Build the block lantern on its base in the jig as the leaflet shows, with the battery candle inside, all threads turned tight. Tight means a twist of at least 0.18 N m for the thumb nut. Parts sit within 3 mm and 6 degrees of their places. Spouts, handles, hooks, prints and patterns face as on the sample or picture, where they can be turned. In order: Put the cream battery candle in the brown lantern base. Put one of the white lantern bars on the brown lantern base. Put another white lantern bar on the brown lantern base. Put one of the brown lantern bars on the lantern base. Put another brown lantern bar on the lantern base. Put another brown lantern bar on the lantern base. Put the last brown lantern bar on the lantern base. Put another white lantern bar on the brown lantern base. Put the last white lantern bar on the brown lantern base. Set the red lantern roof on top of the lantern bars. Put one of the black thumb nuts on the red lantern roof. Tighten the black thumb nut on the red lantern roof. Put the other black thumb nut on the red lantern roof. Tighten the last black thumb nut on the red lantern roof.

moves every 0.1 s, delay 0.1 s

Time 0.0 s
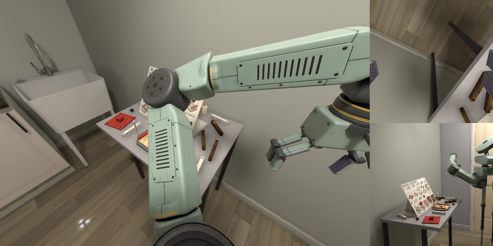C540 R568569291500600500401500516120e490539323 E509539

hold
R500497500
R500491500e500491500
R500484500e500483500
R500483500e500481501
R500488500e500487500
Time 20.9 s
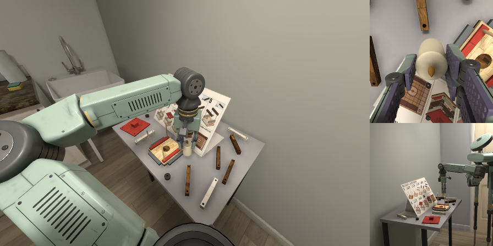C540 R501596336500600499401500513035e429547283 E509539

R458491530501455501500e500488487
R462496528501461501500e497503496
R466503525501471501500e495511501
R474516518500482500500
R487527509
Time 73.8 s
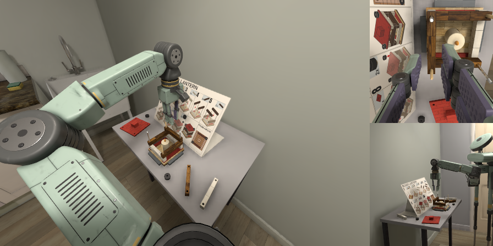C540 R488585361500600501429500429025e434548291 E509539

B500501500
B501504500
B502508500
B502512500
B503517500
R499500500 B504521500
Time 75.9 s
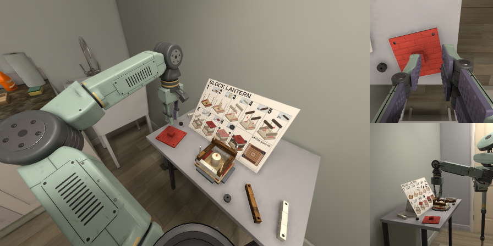C540 R488586361500600501429500429025e434548291 E509539

B508543500
B508541500
B508538501
B507536501
B506532500
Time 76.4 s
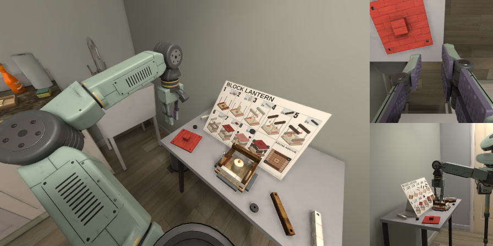C540 R488586361499600501429500429025e434548291 E509539

B505529500
B505524500
B504521500
B504517500
B503514500
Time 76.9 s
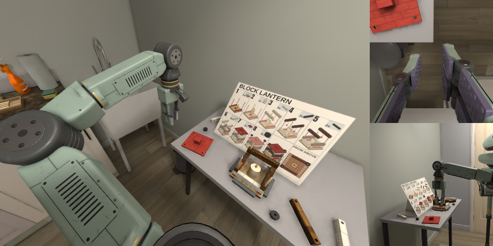C540 R488586361500600501429500429025e434548291 E509539

B502509500
hold
hold
hold
hold
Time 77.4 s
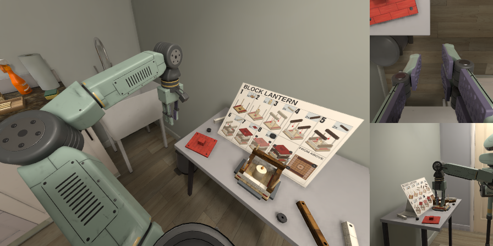C540 R488586361499600501429500429025e434548291 E509539

hold
E496501
E476503
E445508
E411513
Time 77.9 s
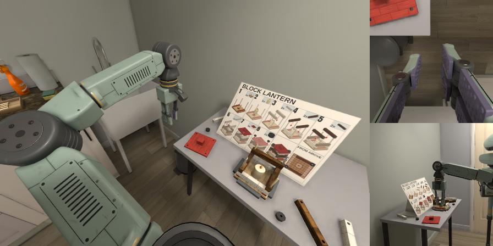C540 R485586360499600501431500428025e433548290 E508540

E387516
E380517
E395515
E428511
hold
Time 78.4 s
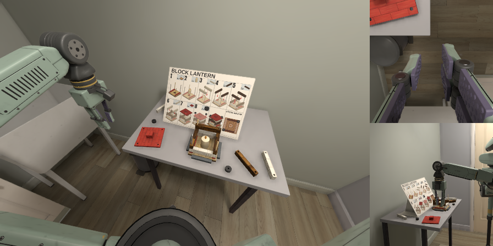C544 R421584335499600500476500403025e411546248 E478544

hold
hold
hold
hold
hold
R506497500
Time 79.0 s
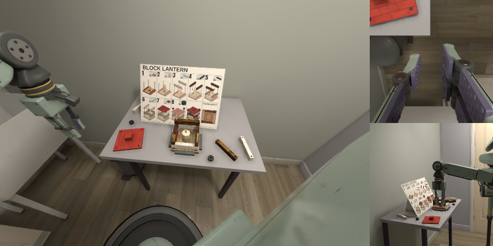C545 R407584324499600500489500401025e409545236 E470545

R515493501
R532492502500502500500
R547494502500504500500
R559497503500507500500
R564498503500510500500
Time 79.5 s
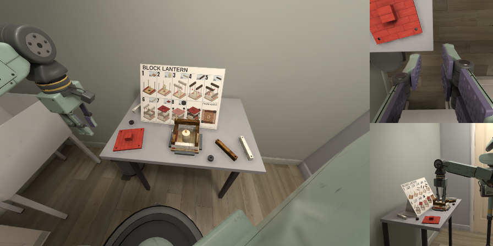C545 R422581324499600500486500401025e410543237 E470545

R567499503500512499500
R567500503500513499500e505489522
R566502503499513499500e501500533
R567502504499514499500e501503541
R567503504500514498500e505500543
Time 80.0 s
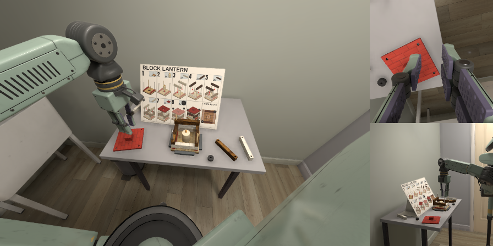C545 R456581326499600500465499406025e412539248 E470545

R566502504500513499500e508500547
R566503503500513499500e512504554
R566505503500513499500e517502555
R567506503500513499500e522506561
R566507503500513499500e529503559
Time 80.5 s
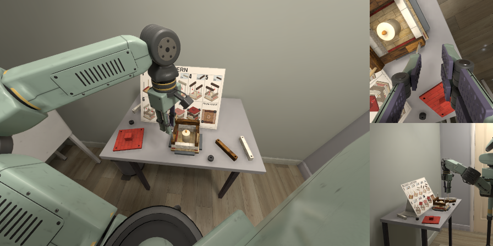C545 R490583327499600500444499417025e417539273 E470545

R566510504500514499500e534504558
R564512504500513499500e538509557
R563516504500513499500e542510553
R563521504500513499500
R559527503500512499500e545511541
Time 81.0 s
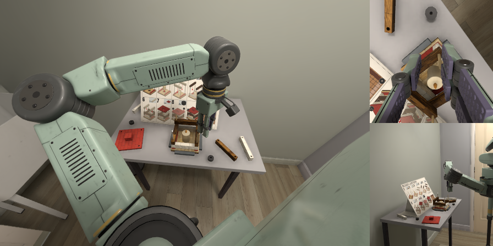C545 R527591329499600499424499435025e441542308 E470545

R554533503501511499500e543525541
R543541503501508499500e535528533
R531544503
R516535502500501499500
R506523501
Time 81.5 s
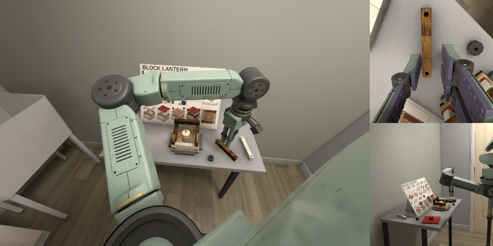C545 R547608330499600500417499444025e456551322 E470545

R500512501
hold
hold
hold
R500505501
R501511500
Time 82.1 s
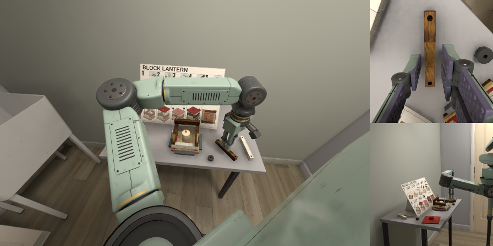C545 R547612330500600500417500444025e457554323 E470545

R501517500501501500500
R501521500
R501519500
R501515500500500499500
R500507500
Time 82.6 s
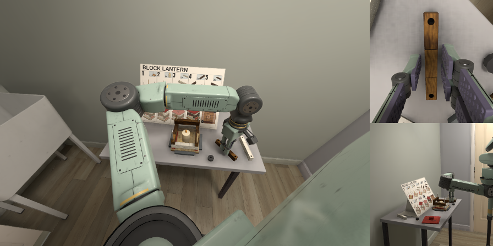C545 R548621330500600500417500445025e458558324 E470545

hold
hold
hold
R500500500500500500485
hold
hold
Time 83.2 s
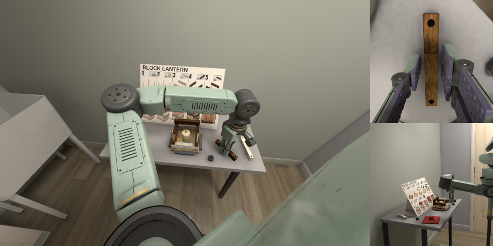C545 R548623330501600501417501445024e457559325 E470545

hold
hold
hold
R500500500500500500494
hold
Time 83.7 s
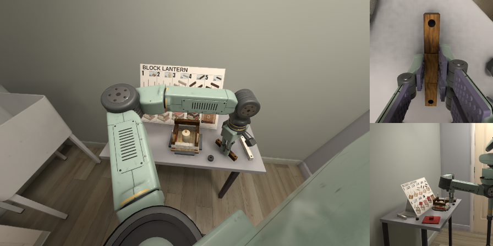C545 R548623330501600501417501445015e457559325 E470545

R500496500
R500489500
R498477500500499500500
R494463501500497500500
R485452501499490501500
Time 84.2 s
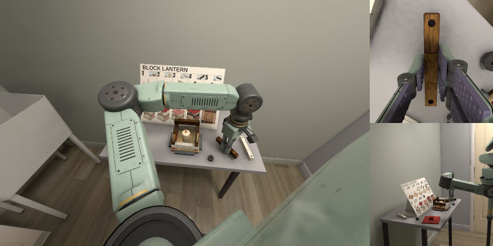C545 R547616330501600501417501444015e457557324 E470545

R473447501499479501500
R462451501500471500500
R451456502500467500500
R445464502499467501500
R440469503499467501500
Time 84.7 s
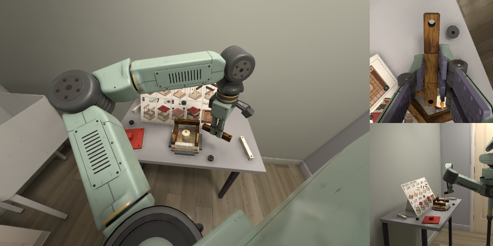C545 R529591331501600501448501415015e444544312 E470545

R441477502499470501500
R446486502499475501500
R457496502500483501500
R474506501500491500500
R489509500
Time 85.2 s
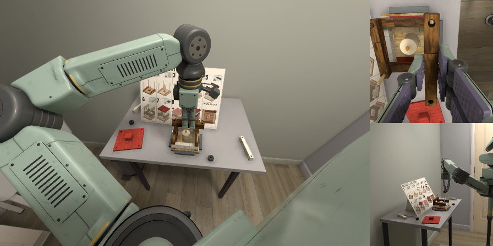C545 R503583332500600500488500401015e426541291 E470545

R497506500
hold
hold
hold
R499504501500500501500
R499508500500499501500
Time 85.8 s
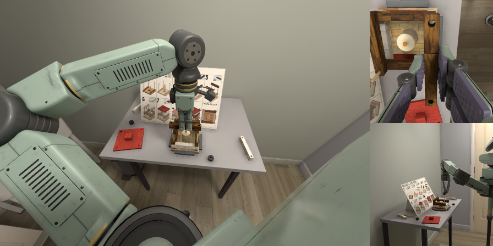C545 R502586332500600500489500401015e424542290 E470545

R500514500
R500517500
R500513500
R500506499
R500503500
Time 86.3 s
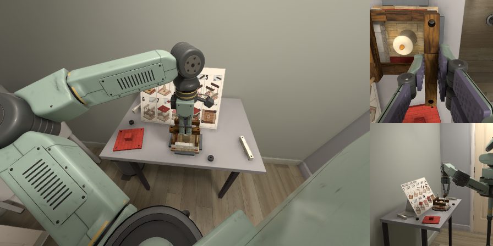C545 R502592332499600500490500401015e423544290 E470545

R500503502
R500508501
R500514500
R500523499
R500528500
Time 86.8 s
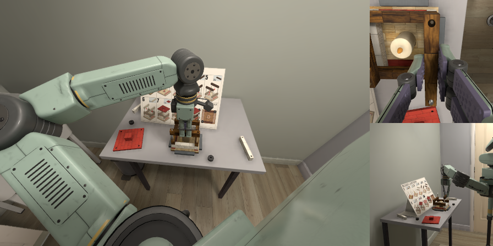C545 R502596332500600500490500401015e423546290 E470545

R500524500
R500516500
R500507499
hold
R500501500
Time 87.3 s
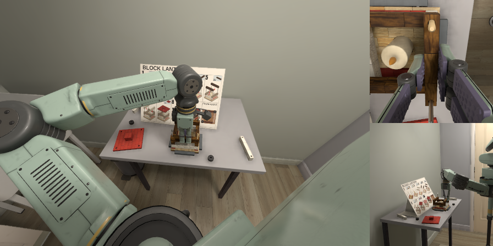C545 R502605332500600500490500401015e421550291 E470545

hold
R500501500500500500510
hold
hold
hold
R500498500
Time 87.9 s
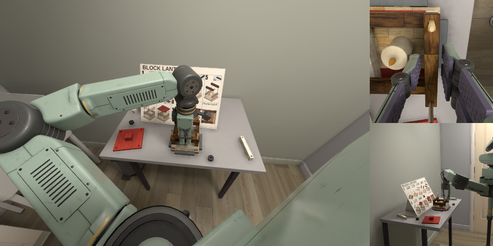C545 R502605332500600500490500401025e421550291 E470545

R500493500
R501486500
R503474500
R508465500500502501500
R521465500500509501500
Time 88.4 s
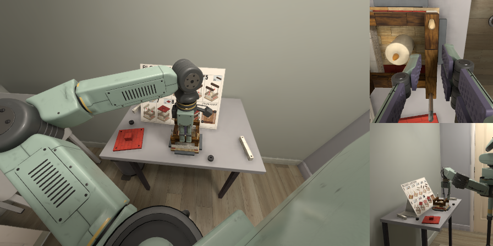C545 R502599332500600500490500401025e422547291 E470545

R535473500500517500500
R549488501499526500500
R558500501499534500500
R561510500500538500500
R561516500500539499500
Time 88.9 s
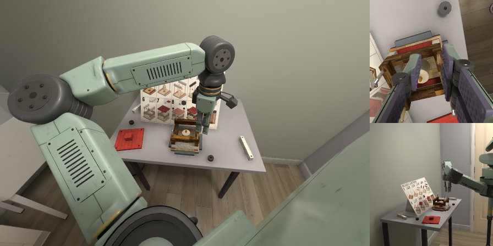C545 R521589332499600500456499410025e437542305 E470545

R560520500500540499500
R558522500500539499500
R558525500500539499500
R557527500500538499500
R549529501500531499500
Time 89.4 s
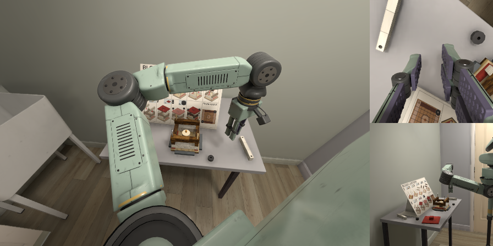C545 R552599332499600500408499460025e464550325 E470545

R541529501500523499500
R526524501500512499500
R513518500501505499500
R504509500
hold
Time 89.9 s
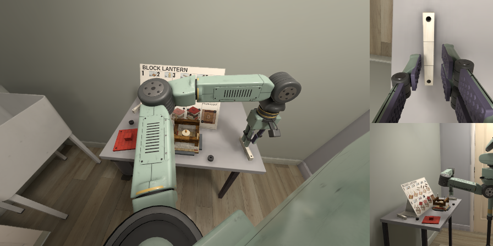C545 R570611332499600500400499494025e480558331 E470545

R500500501
hold
hold
hold
R500505500
R500511500
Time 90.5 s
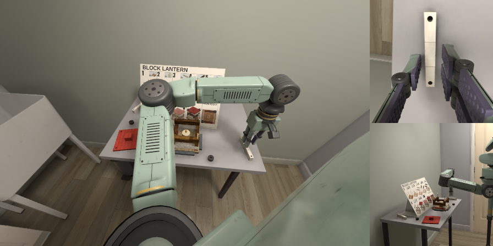C545 R570612332500600500400500494025e480559331 E470545

R501519500
R501522500
R501520500
R500514500
R500508500
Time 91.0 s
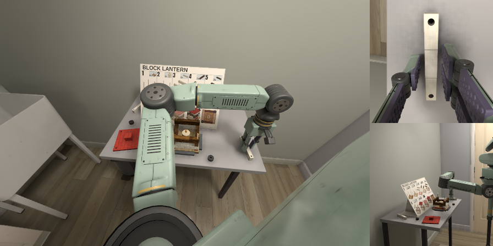C545 R571621332500600500400500494025e480563332 E470545

hold
hold
hold
R500499500500500499485
hold
hold
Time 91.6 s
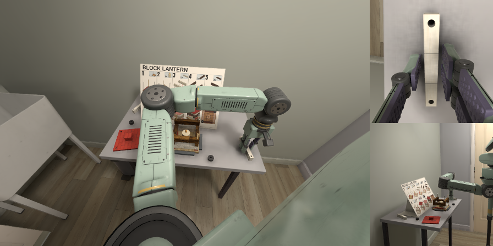C545 R571623332500600500400500494025e480564332 E470545

hold
hold
hold
R500500500500500500494
hold
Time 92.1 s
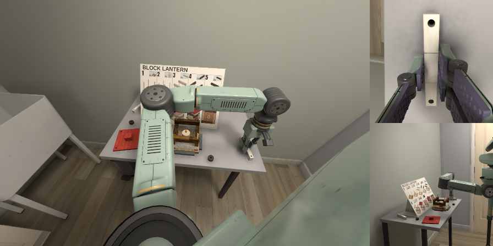C545 R571622332501600500400501494015e480564332 E470545

R500497500
R500492500
R496485501
R488479502499501501500
R476473504499502501500
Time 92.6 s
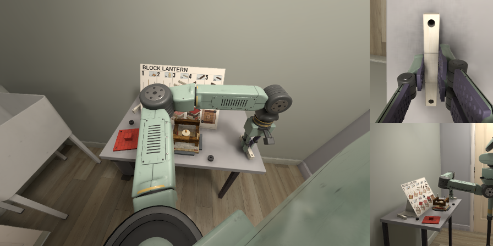C545 R570619333501600500400501494015e479562332 E470545

R464469506500503500500
R456468508500504500500
R452469509500505500500
R450469510500505501500
R449470509500505501500
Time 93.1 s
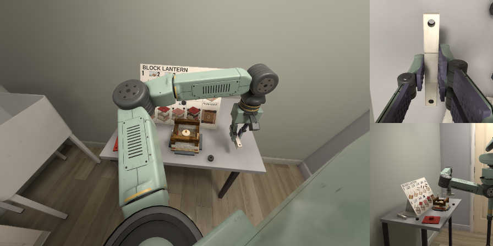C545 R552604336501600500400501500015e463557326 E470545

R449471509499505501500e460488476
R449472509499505500500e462481471
R452475509500505500500
R456478508500504501500
R465485507500503501500
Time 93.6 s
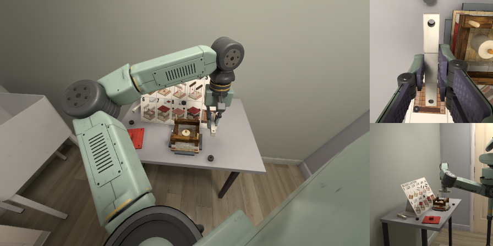C545 R526589340501600500400501509015e442551313 E470545

R477493505e486495486
R488499502e492494490
R495501501e497495495
hold
R500500500
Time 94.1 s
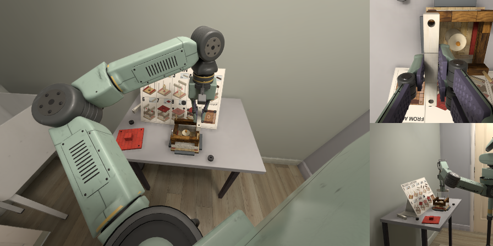C545 R515585342500600500401500511015e435549307 E470545

hold
R500502500
R500506501
R500511501501499500500
R500515500
R499515500
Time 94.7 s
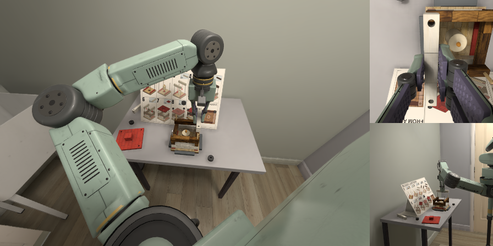C545 R515588343500600500401500511015e435550307 E470545

R499510500
R500504500
R501504500
R502506500
R501509500
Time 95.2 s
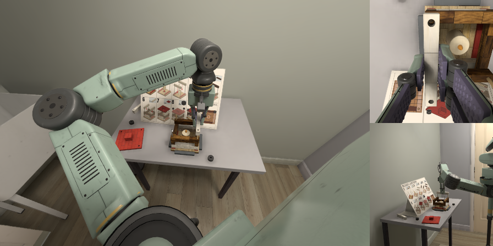C545 R515592343500600502401500510015e434552307 E470545

R501513501
R500518501
R500519501498501500500
R500517501
R500511500
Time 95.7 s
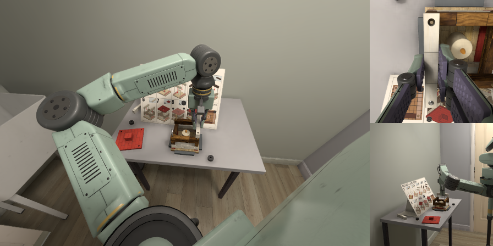C545 R515597343500600500401500511015e433555308 E470545

hold
hold
hold
R500502501501500500510
hold
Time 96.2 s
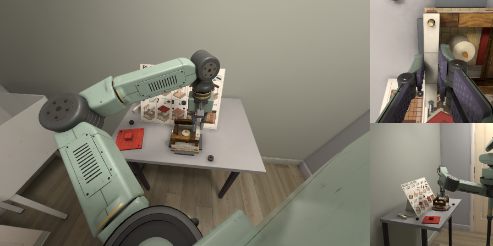C545 R515599343500600500401500511015e433556308 E470545

hold
hold
hold
hold
R500496500
R500489500
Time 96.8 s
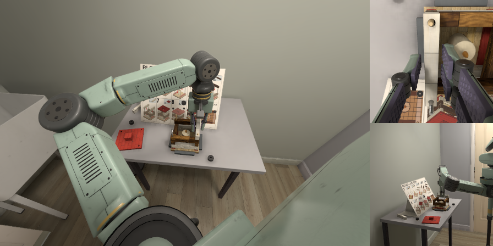C545 R515599343500600501401500511025e433556308 E470545

R497483501500497500500
R492481503500493500500
R480482509500483500500
R465486515500470499500
R454491520500460499500
